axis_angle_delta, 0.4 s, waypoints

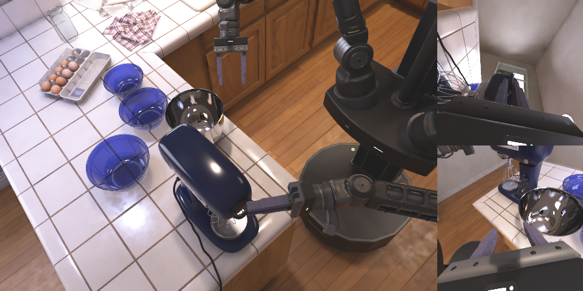R 451 -390 209, 47 54 -69, 79 -61 7, 66. L 734 19 289, 85 -52 3, -1 5 100, 13. Camera 935 270 1078, -27 -47 -84, -77 63 -11

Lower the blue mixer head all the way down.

right position: 0.0 0.0 0.0
left position: 0.0 -0.3 0.0; rotation: -0.94 0.24 -0.26 2.1; gripper: 0.0
